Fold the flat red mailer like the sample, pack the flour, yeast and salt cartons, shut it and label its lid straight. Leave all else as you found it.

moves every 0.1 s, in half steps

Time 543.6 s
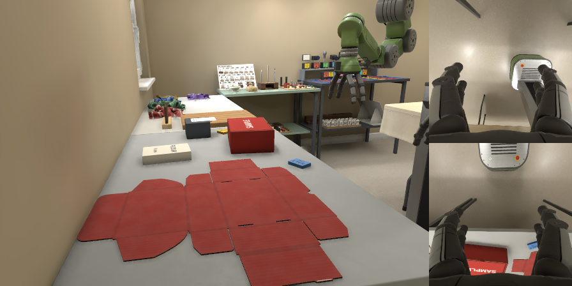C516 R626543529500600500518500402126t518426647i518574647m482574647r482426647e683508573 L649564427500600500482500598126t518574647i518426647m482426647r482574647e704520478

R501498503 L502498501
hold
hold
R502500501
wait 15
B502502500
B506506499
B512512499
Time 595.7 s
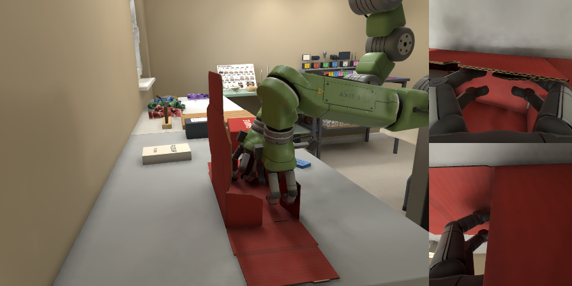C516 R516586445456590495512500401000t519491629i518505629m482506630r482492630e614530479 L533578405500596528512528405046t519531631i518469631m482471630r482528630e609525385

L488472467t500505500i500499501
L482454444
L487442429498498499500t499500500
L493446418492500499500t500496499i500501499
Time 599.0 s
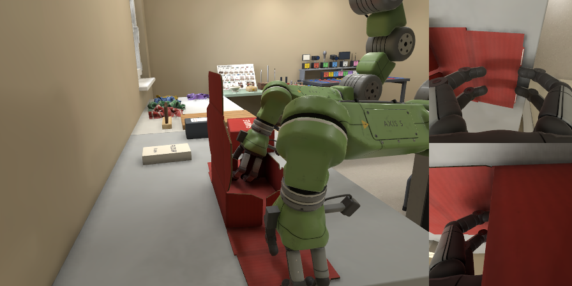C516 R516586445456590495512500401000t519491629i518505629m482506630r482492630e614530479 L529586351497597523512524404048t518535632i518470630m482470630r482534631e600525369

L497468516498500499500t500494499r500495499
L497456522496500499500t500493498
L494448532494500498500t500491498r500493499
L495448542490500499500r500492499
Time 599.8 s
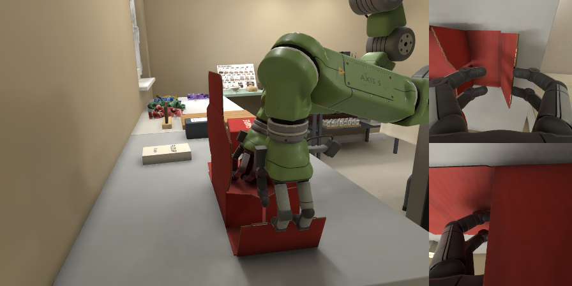C516 R516586445456590495512500401000t519491629i518505629m482506630r482492630e614530479 L527568363498599513513513402038t518525629i518470630m482470630r482527629e601521375

L499502502
L505512466t500504501r500499501
L509534440t500506501r500500501
L509554432r500502501
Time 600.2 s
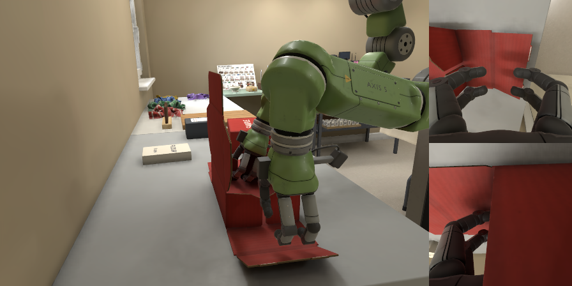C516 R516586445456590495512500401000t519491629i518505629m482506630r482492630e614530479 L528573355499599514513514402042t518528630i518470630m482470630r482526630e601521373

L509570444r500504501
L507572464
L503556490
L499534508
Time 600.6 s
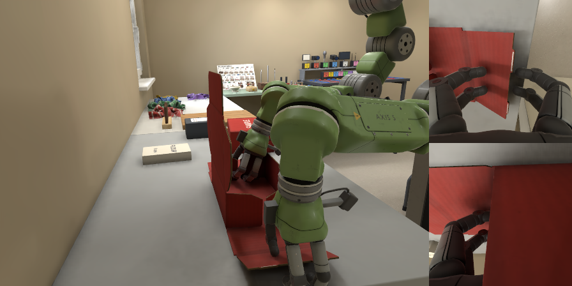C516 R516586445456590495512500401000t519491629i518505629m482506630r482492630e614530479 L529586349499599515513515402043t518530630i518470630m482470630r482530631e600526370

L496512526
L495498534
L494476538
L494458538
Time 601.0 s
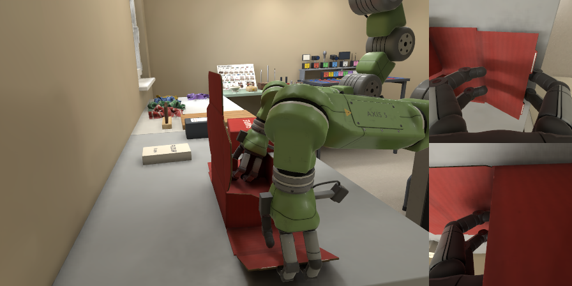C516 R516586445456590495512500401000t519491629i518505629m482506630r482492630e614530479 L528584356498599514513514402044t518530630i518470630m482470630r482530631e601526373

L494440544
L494434553
L491436568498500499500
L487444580496500499500
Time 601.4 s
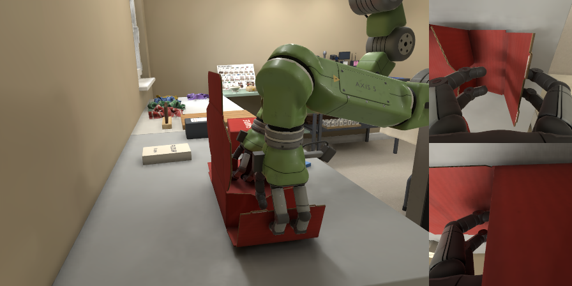C516 R515586445456589495512500401000t519491629i518505629m482506630r482492630e614530479 L527571368498599512513513402044t518531630i518470630m482470630r482531631e602522376

L486454590494500498500t500499500
L485464592492500498500r500499499
L486474590492500498500
L490480579492500499500
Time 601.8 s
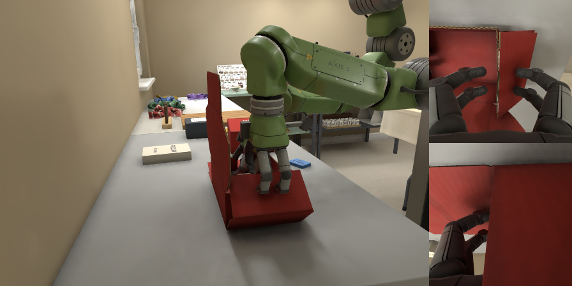C516 R515586445455589495512500401000t519491629i518505629m482506629r482492630e614530479 L524564386499600506513506401044t518531631i518470630m482470630r482530630e600517383

L495476542490500499500t500498500
L499470502488500498500r500499500
Re506502502 L505464459e494488492
L510462428
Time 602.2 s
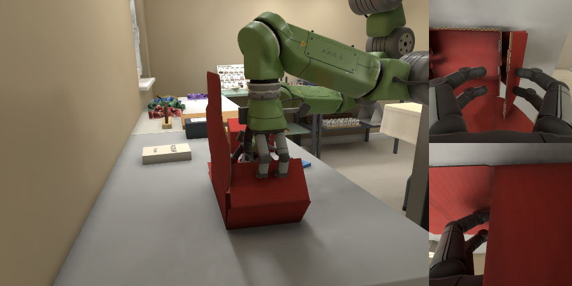C516 R515586445455589495512500401000t519491629i518505629m482506629r482492630e614530479 L525557384500600500513500401043t518530631i518470630m482470630r482530630e599515385

L513464406
L514472395i500502500m500502500r500498500e504474468
Re506502502 L516488392i500508500m500508500r500495500
L515504394i500505500m500505500
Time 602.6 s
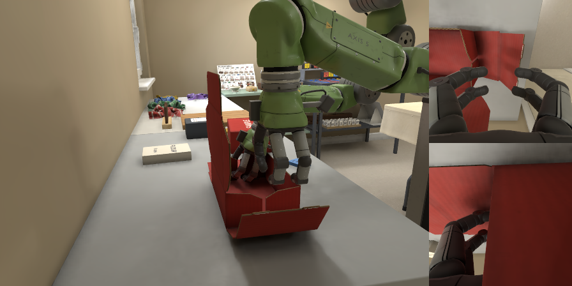C516 R515586445455589495512500401000t519491629i518505629m482506630r482492630e614529479 L527553362500600501513501401039t518529631i518474630m482474630r482527630e600511378

L516524396508500501500i500505500m500505500r500495500
L513534401518500502500t500499500i500501500m500501500r500499500
L512556418525500502500t500495499i500506498m500506498r500495498
L509564440526500504500t500498500i500502500m500502500r500498500
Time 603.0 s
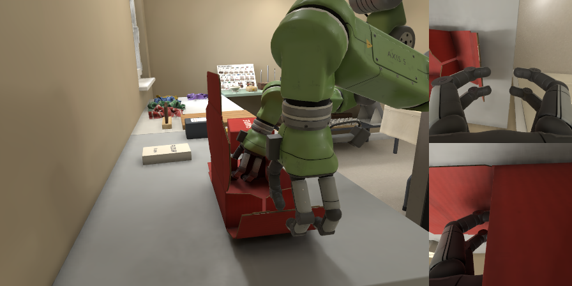C516 R515586445455589495512500401000t519491629i518505629m482506630r482492630e614529479 L530562344499599515513515402032t518526630i518478629m482478629r482523629e598514368

L506542468518500504500t500494500i500501501m500501501
L503516490t500495498i500506498m500507498r500493498
L499500502499500502500t500498500i500499501m500500501r500500501
Lt500498499i500503499m500503499r500497499
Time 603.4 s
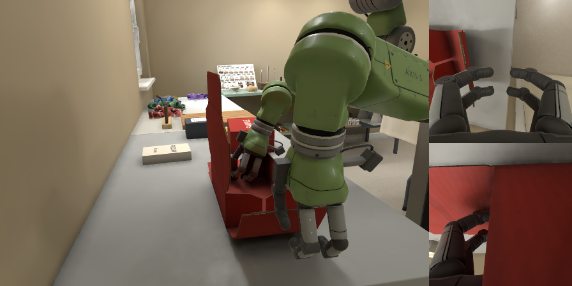C516 R515586445455589495512500401000t519491629i518505629m482506630r482492630e614529479 L530565341498598521512521403025t518522630i518481629m482481630r482519629e598515365

L501506504502500501500t500500502i500496502m500496502r500503502
L499540508512500502500t500500501m500497501
L500576515524498503500t500503501i500495501m500495501r500505501
L497578529528498505500
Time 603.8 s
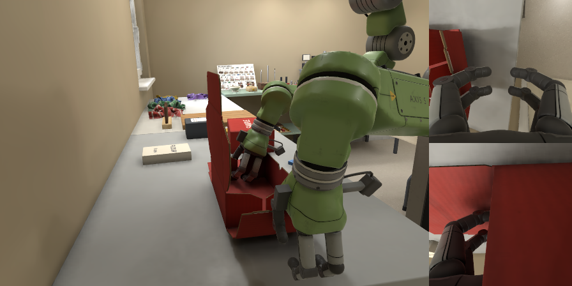C516 R515586445455589495512500401000t519491629i518505629m482506629r482492630e614529479 L530575343496595532513532406030t518523631i518477631m482477631r482523631e598518363

L494558544523500505500t500501500i500498500m500498500r500502500
L491534562517500505500t500504500i500495500m500496500r500504500
L491516575511500504500t500501500i500498500m500498500r500502500
L490490579508500501500t500506500i500493500m500494500r500506500
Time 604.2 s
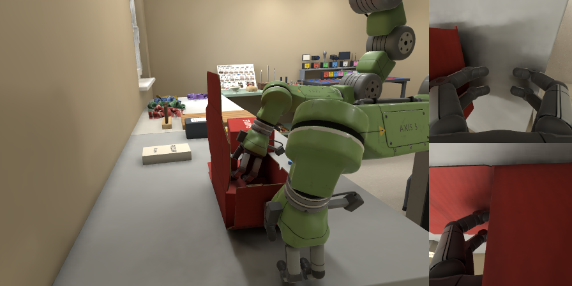C516 R515586445455589495512500401000t519491629i518505629m482506630r482492630e614529479 L528582357494590543512543411036t518526631i518474631m482474631r482526631e599522366

L490468579t500504500i500494500
L488448578502500501500i500494500
L490438579i500495500
L488442578
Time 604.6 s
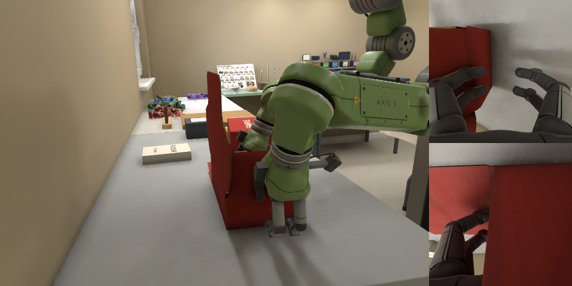C516 R515586445455589495512500401000t519491629i518505629m482506630r482492630e614529479 L526570373494590544511544411045t518530631i518469631m482470631r482530631e602520372

L489460580
L489488580
L489508574499500502500i500499500
L492522552492500506500i500499501
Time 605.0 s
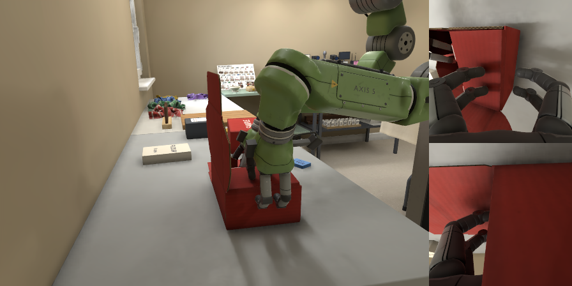C516 R515586445455589495512500401000t519491629i518505629m482506630r482492630e614529479 L524568389493590543511544411046t518530631i518468630m482472629r482530631e603519377

L496528526484498512500
L498530508478498516500i500502501m500498502
L499528502476498517500
L499526502474498517500
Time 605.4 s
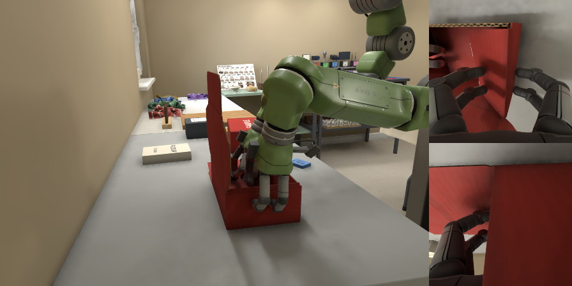C516 R515586445455589495512500401000t519491629i518505629m482506630r482492630e614529479 L523573390482594529508531405046t518530631i518468631m482470631r482530631e609524381

L498526499476496517500t500496500i500500501m500503500r500497500
L499526497476496517500t500494500i500499500m500506499r500495500
L499526496476494517500
L500522494476494517500m500506500r500495500
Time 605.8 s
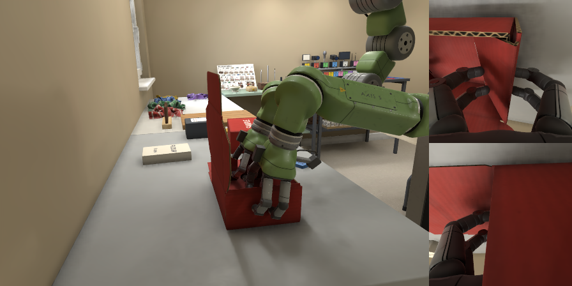C516 R515586445455589495512500401000t519491629i518505629m482506630r482492630e614529479 L522579389470595511509515401042t518525631i518467631m482474630r482526631e616528383

L498520493476492517500t500503500i500501500m500505500r500495500
L498522493477492518500m500500501r500495500
L498520493480492517500m500499500r500495500
L500510494486496510500r500495500
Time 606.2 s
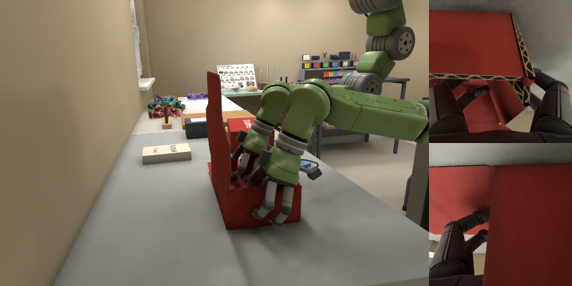C516 R515586445455589495512500401000t519491629i518505629m482506630r482492630e614529479 L522582388459591495513501401045t518528631i518467631m482473631r482520631e623532385

L501502496r500495500
L500496494r500495500
L500492494m500501499r500495500
L500490494r500495500
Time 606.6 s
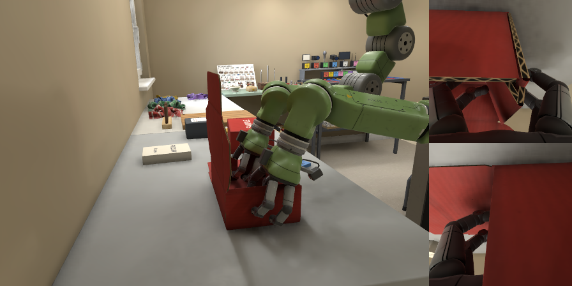C516 R515586445455589495512500401000t519491629i518505629m482506630r482492630e614529479 L522581387458590494513500401047t518528631i518465631m482472631r482515631e624532385

L500490494r500495500
Lt500498500i500503500r500499499
L499496496t500493498i500512497m500510496r500492495
Lt500488495i500521493m500518492r500485490
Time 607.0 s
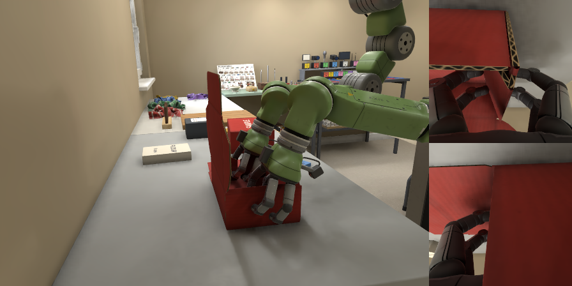C516 R515586445455589495512500401000t519491629i518505629m482506630r482492630e614529479 L522580386458590494513500401040t518524630i518468631m482474630r482511630e624532384

L501498498t500486493i500526489m500523488r500481487
Lt500490495m500520490
L500498500500500500500t500496499i500515493m500516492r500483489
Li500511495m500513493
